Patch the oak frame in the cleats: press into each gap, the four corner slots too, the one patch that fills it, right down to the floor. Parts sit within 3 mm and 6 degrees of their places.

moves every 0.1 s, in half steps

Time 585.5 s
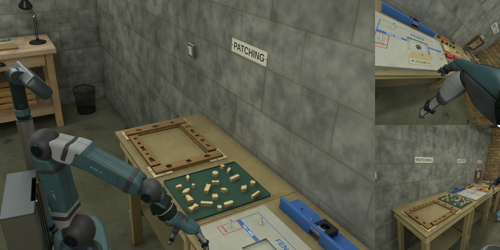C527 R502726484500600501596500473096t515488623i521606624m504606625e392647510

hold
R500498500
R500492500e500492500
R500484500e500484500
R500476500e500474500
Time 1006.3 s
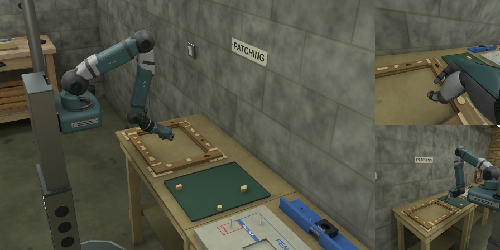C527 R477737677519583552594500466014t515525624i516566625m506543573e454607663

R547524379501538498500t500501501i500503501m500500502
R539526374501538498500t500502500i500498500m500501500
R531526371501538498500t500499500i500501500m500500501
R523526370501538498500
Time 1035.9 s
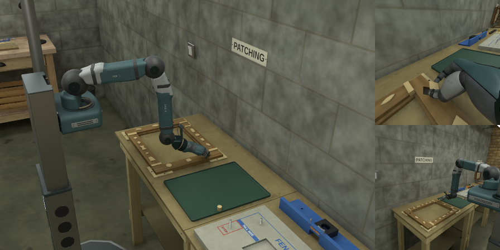C527 R524753671542568560582500443010t516530624i516565625m507544568e465632652

R508504510499498502500
R515506520499496504500
R518510527498496506500
R517512524498496506500
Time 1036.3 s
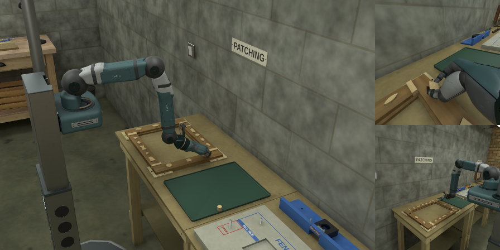C527 R526755675539570560583502444010t516530624i516565625m507544568e465633654

R511510515
R505506506
R502504501
R498504499
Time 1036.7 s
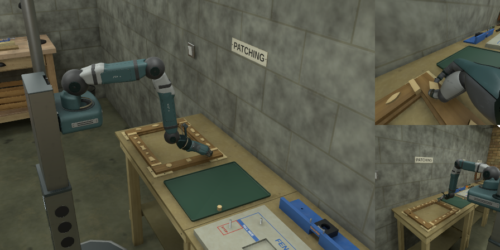C527 R527756677537570561584503445010t516530624i516565625m507544568e465635655

hold
R498502496499500502500
hold
R500502500
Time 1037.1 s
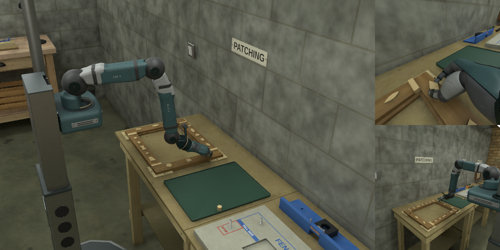C527 R527757676537571560584503445010t516529624i516565625m507544568e465635655

hold
hold
hold
hold
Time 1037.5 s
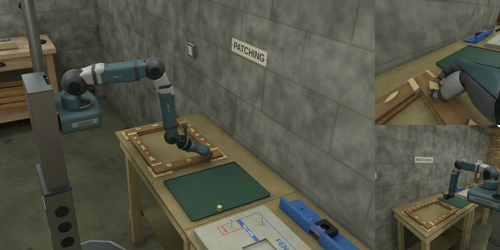C527 R527757676537571560584503445010t516529624i516565625m507544568e465635655

hold
hold
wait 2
R498498499
hold
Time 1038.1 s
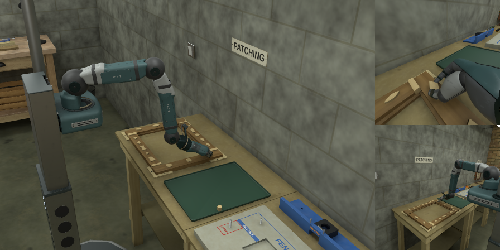C527 R527757676537571560584503445010t516529624i516565625m507544568e465635655

R500498497
hold
hold
R500502500
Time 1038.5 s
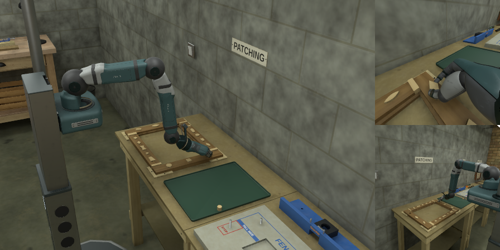C527 R527757676537571560584503445010t516529624i516565625m507544568e465635655

hold
R498502499
R498502499
R500504500
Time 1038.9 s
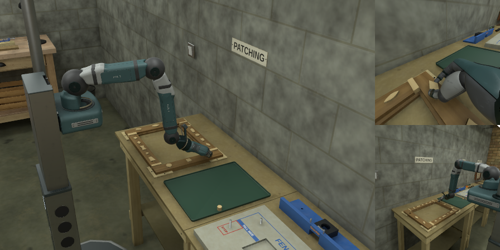C527 R527757676537571560584503445010t516529624i516565625m507544568e465635655

R502504501
hold
hold
R500498500
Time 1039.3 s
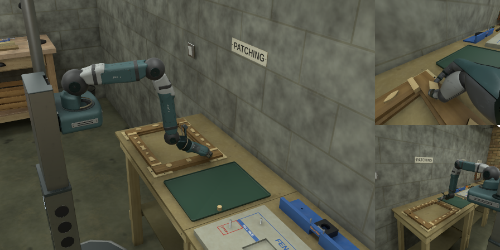C527 R527758676537571560584503445010t516529624i516565625m507544568e465635655

hold
hold
R500500500
Rt500503500i500497500
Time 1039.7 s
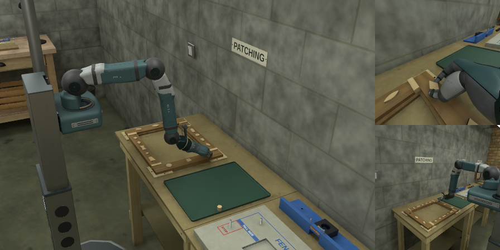C527 R527758676537571560584503445010t516529624i516565625m507544568e465635655

Rt500501500i500499500
Rt500499500i500501500
Rt500497500i500503500
Rt500495500i500505500
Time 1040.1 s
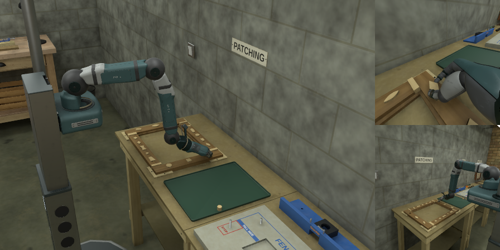C527 R527758676537571560584503445013t516527624i516567625m507544568e465635655

Rt500493500i500506500m500500502
Rt500495500i500504500
Rm500500505
hold
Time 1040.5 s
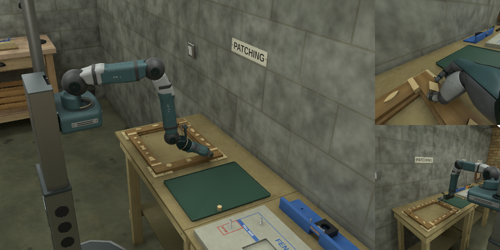C527 R527758676537571560584503445021t515522624i516572625m507544572e465635655

hold
R500498500
R500492500
R499484502
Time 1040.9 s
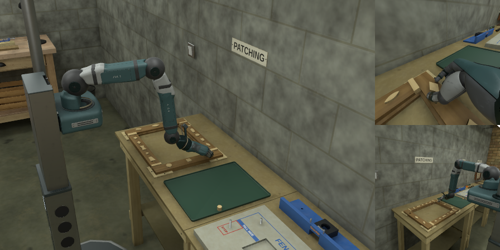C527 R527757676537571560584503445021t515522624i516572625m507544574e465635655

R495480504501498498500
R489480509501498496500
R479488517502496494500
R471498521502494494500
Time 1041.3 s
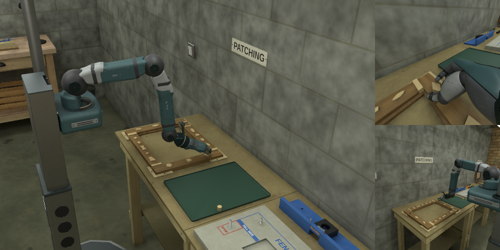C527 R525753678537570561585501447021t515522624i516572625m507544574e464632656

R479508517501496496500
R492516509
R499518502
R500516500
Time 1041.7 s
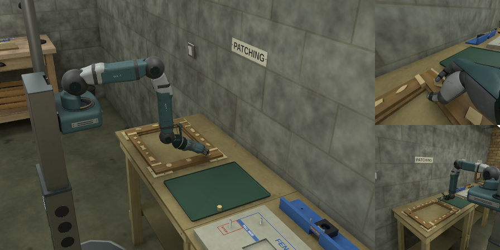C527 R522756680538569562586500448021t515522624i516572625m507544574e464635658

R500510500
hold
Ri499501500
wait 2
R499490502
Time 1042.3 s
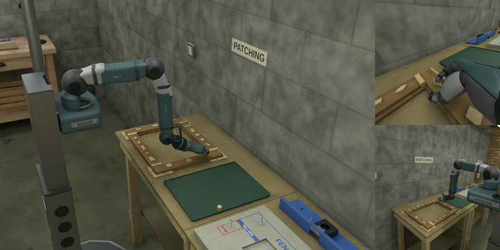C527 R522757680538568562586500448021t515522624i516572625m507544574e464636658

R500478500
R500468500
R500468500
R499480502
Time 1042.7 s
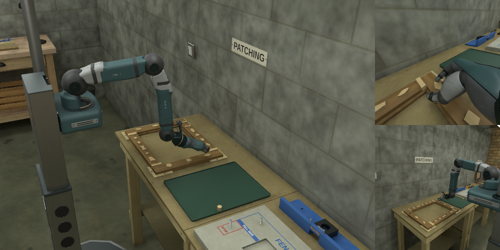C527 R522752680538569562585500448021t515522624i515572625m507544574e463630657

R502492501
hold
hold
hold
Rt500496501i500505501m499500505
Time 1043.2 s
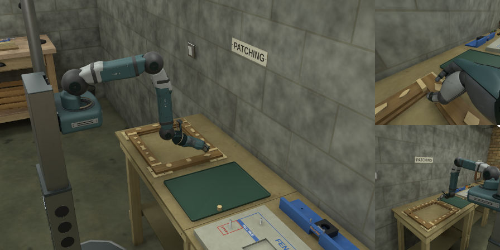C527 R522750680538569562586500448022t515522624i515573625m507544574e463629657

Rt499486502i501513502m499501520
Rt500475500i501525500m497522542
Rt500473498i503526498m497555545
Rt500479497i505518498m499554530
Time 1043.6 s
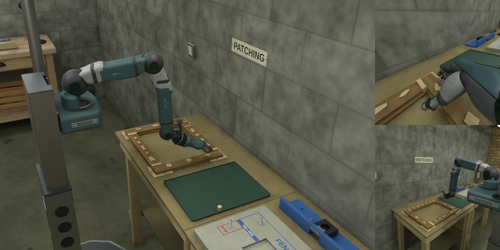C527 R522750680538569562586500448078t515496625i517600626m503577623e463629657

Ri505509498m501540510
Rt500495499i503503499m501519500
hold
R501500498t500505501i500496500m500495499
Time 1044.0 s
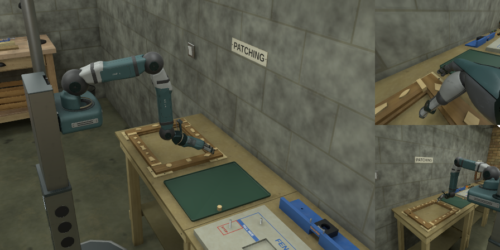C527 R522750680538569562586500448096t515488623i521602625m504606626e463629657

R506498487495500504500t500512501i500490500m500489499
R515498471488500506500t500514501m500488500
R530496443479498512500t500513500i501494499m500488500
R543496418470496518500t500512500i501492499m500487500
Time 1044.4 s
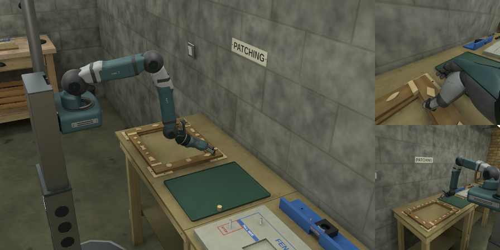C527 R525750674534575557586500448075t515502624i521592626m504592625e463627654

R545496400466494520500t500512500i500489500m500488500
R544496392467492519500t500513500i500489500m500488500
R539496388469492517500t500511500i500488500m500488500
R537496384470490515500t500510500i500488500m500489500
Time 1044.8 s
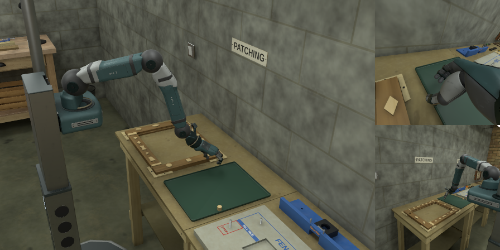C527 R533750653521590539588500453046t515517624i521579626m504576625e464623642

R530498380471490514500t500508500i500495500m500495500
R524498378474490513500t500502500i500494500m500497500
R520498377475488512500t500503500
R515498377475488512500t500502499i500496499m500498499
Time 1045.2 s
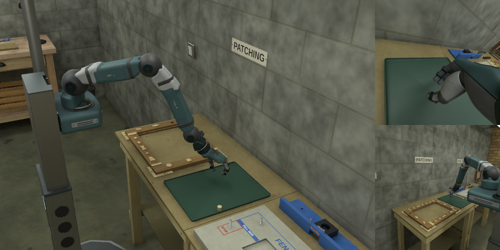C527 R539750625508598520592500461032t515523624i521570626m504570625e463623630

R509500375474486509500t500502500i500499500m500499500
R505500374474486509500
R498500374475488507500
R493500373475488507500
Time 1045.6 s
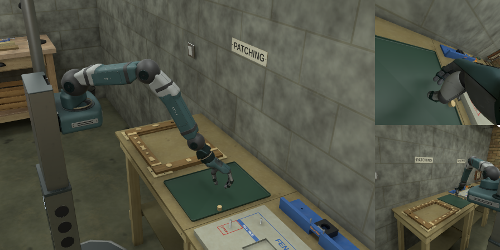C527 R540750602502600505595500469030t515524624i521569626m504569625e462626618

R488500377475488507500
R484500386478488507500
R485500414482490505500
R488500443489494502500
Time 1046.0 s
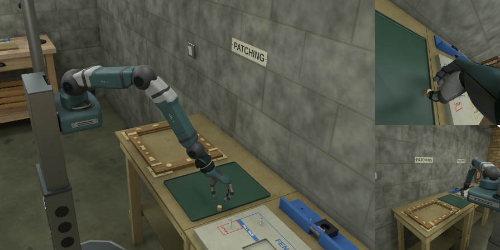C527 R537750580497599490597500477030t515525624i521569626m504569625e459628608

R493500471494498501500
hold
hold
hold
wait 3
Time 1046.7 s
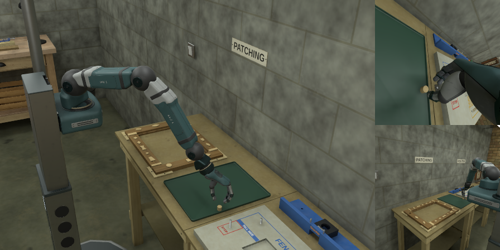C527 R536751576497599487597500478030t515525624i521569626m504569625e459629606

R502504501
R500512503500498500500
R500522503
R500530503
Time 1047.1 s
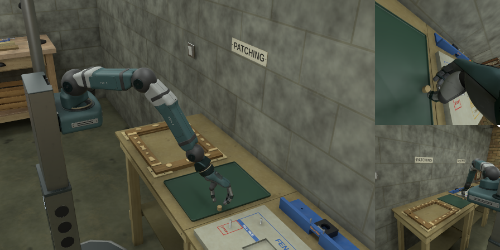C527 R536754576497599487598500478030t515525624i521569626m504569625e459631606

R500534500
R500534500
R500524500
R499516502
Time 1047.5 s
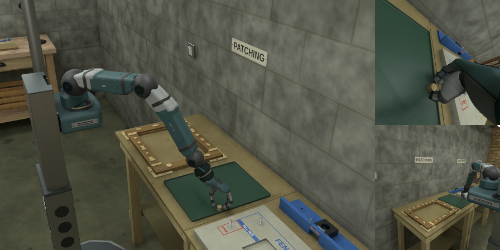C527 R536759576497599487598500478030t515525624i521569626m504569625e460636606

R500506500
hold
hold
Rt500505500i500494500m500495500
R500500500
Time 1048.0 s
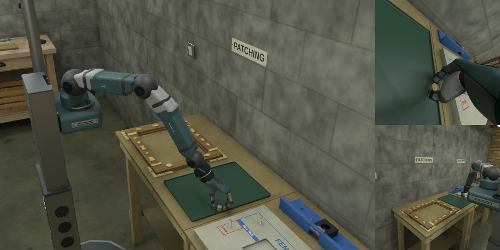C527 R536760576497599487598500478025t515527624i521567626m504567625e460637606

R500502500t500505500i500494500m500495500
Rt500504500i500494500m500495500
Rt500504500i500494500m500495500
Rt500504500i500493500m500495500
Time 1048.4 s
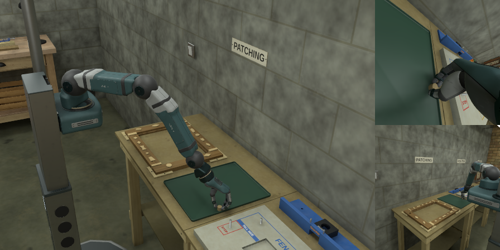C527 R536760576497599487598500478015t515530625i521561626m504561625e460637606

R500500500500500500500t500499500i500499499m500495500
Rt500503499i500496499m500500499
Rt501508498i499495498m500500499
Rt501508498
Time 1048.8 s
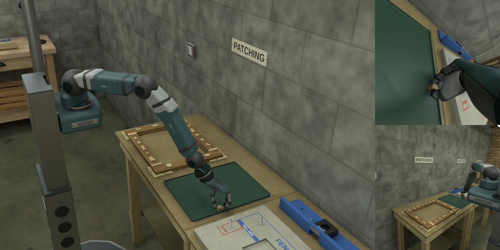C527 R536760576497599487598500478014t515530625i521559626m504560625e460637606

Rt501506499i500496499
Ri500496499
hold
hold
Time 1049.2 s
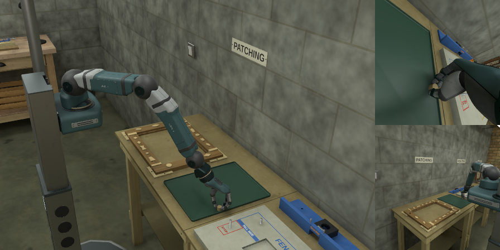C527 R536760576497599487598500478014t515531625i521559626m504561625e460637606

hold
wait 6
R500492500
R500484500
R500474500
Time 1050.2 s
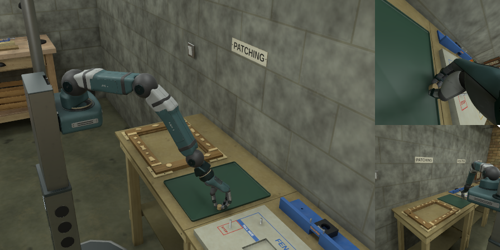C527 R536758576497599487598500478014t515531625i521559626m504561625e460636606

R500470500
R500480500
R500492500
hold
hold
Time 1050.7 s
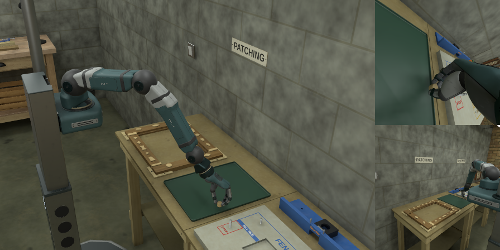C527 R536755576497599487598500478014t515531625i521559626m504561625e459632606

R506482516500498500500
R514468539500494500500
R526470572500488500500
R532484601500482500500
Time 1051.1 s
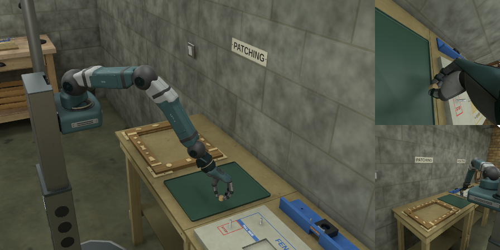C527 R539750584498599487598500483014t515531625i521559626m504561625e460628610

R536494620500480500500
R533498628500478500500t501506499
R527500633502478501500
R521500634502478501500
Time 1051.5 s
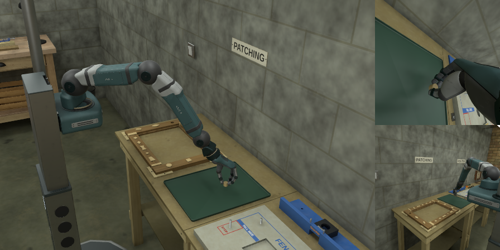C527 R545750609499599487600500498014t515531625i521559626m504561625e463628623

R518500635501478498500t501506498i499495498
R513500636501478498500
R504500637502478501500m500498499
R500500636502478501500
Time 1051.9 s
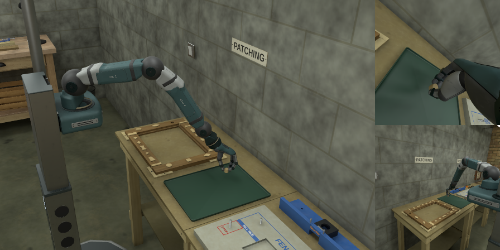C527 R548750636501599487599500514014t515531624i521559626m504561625e465628636

R496500636503478500500
R491500635503478500500
R484500635502478501500
R477500635502478501500
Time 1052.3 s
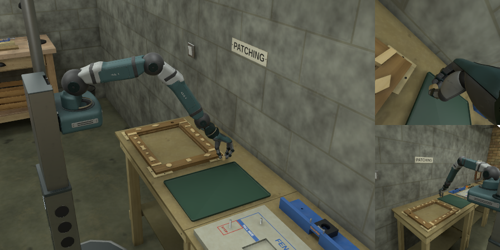C527 R546750663503599488596500529014t515531624i521559626m504560625e464628650

R472500634503478500500
R468500634503478500500
R463500630502478501500
R457500628502478501500
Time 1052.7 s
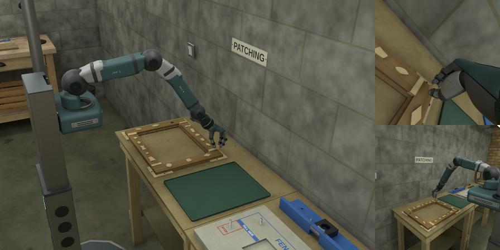C527 R540750690505599490590500543014t515531624i521559626m504560625e461628663

R451498627502478501500
R446498623503478500500
R441500623503478500500
R435502621502478501500
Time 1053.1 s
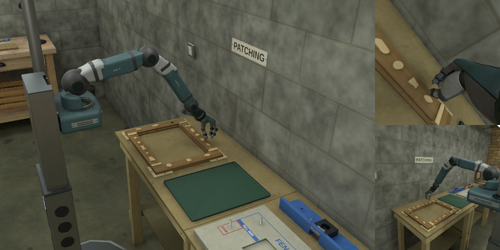C527 R530750715506599491582500557014t515531624i521559626m504560625e456627676

R431500617502478501500
R427500615502478501500
R422500612502478501500
R417500608502478501500
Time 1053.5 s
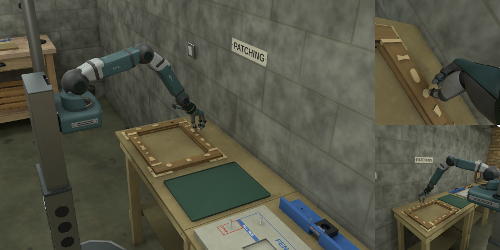C527 R517750735507599492574500567014t515531624i521559626m504560625e449627688

R414498603502478501500
R410500601502478501500
R407500596502478501500
R402500592502478501500
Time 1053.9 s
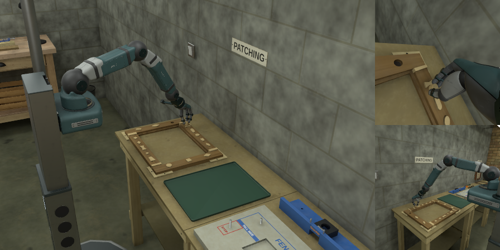C527 R497750758508600494561500579014t515531624i521559626m504560625e440627698

R405500585502480501500
R413502573500482500500
R436508550500486500500
R461512529500492500500
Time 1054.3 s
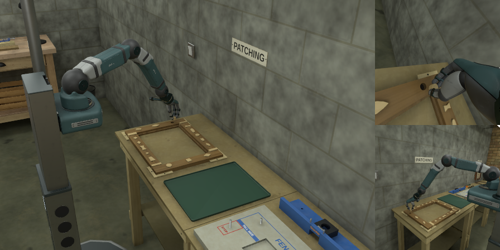C527 R481750772508600495551500586014t515531624i521559626m504560625e432628705

R482514512
R495512504
R499510502
hold
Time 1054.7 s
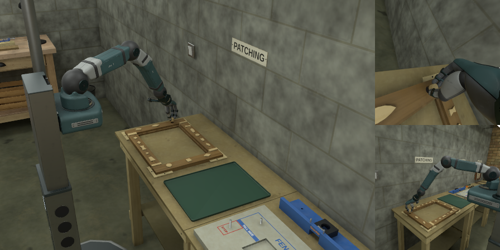C527 R478753774508600496549500587014t515531624i521559626m504560625e431630706

hold
hold
Rt500507498i500496499m500499500
hold
hold
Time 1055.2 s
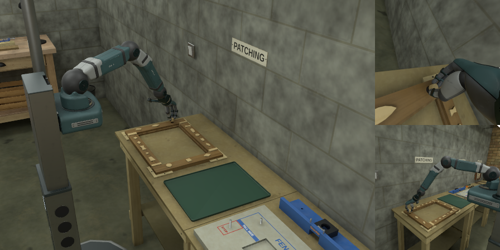C527 R478753774508600496549500587013t515532624i521559626m504561625e431630706

R500504500499500502500
R501508498498500503500
R501512498
R500510500
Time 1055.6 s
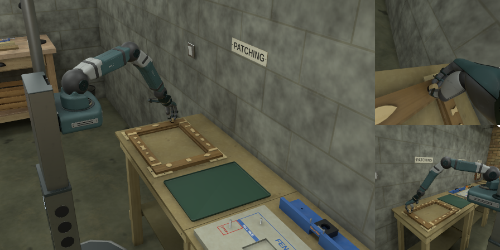C527 R478755774507600494549501587013t515532624i521560626m504561625e431632707

R500510500500500500500
R500506500
R500504500
R500502500
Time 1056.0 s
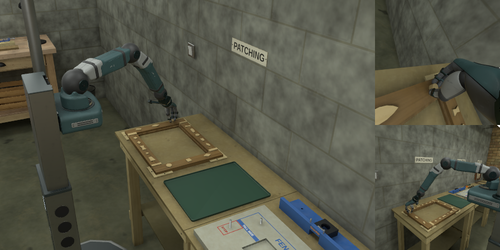C527 R478756774507600494549502587013t515532624i521560626m504561625e432633707

hold
R500502500
hold
R500502500
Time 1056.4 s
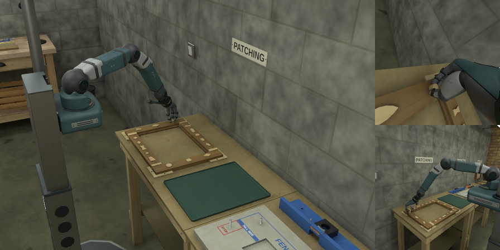C527 R478756774507600494549501587013t514532624i521559626m504561625e432633707

hold
hold
hold
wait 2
R500500500
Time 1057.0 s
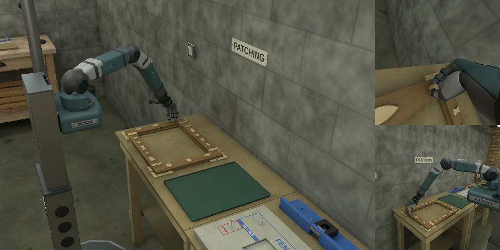C527 R478756774507600494549501587013t514532624i521559626m504561625e432633707

R500498500
R501498498t502505499m500497499
hold
R503500500
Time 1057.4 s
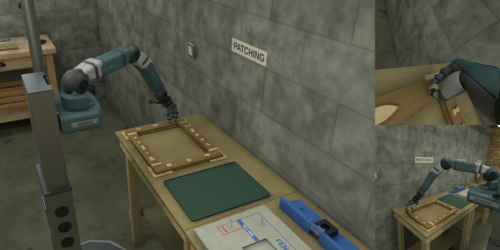C527 R478756774507600494549502587013t515531624i521559626m504560625e432633707

hold
R500502500
R498502499
hold
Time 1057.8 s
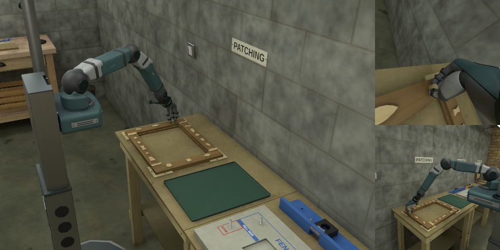C527 R478757774507600494549501587013t515531624i521559626m504560625e432633707

R500502500
hold
R500502500
hold
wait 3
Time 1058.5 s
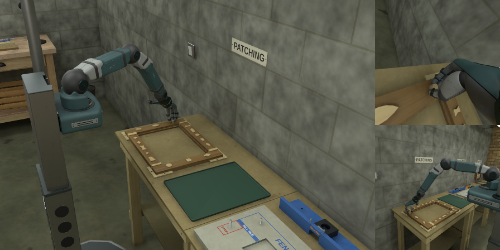C527 R478757774507600494549501587013t515531624i521559626m504560625e432634707

hold
Rt500503499i500498499m500499499
Rt500499500i500499500m500499500
Rt500498500i500502500m500502500
Rt500496500i500505500m500505500
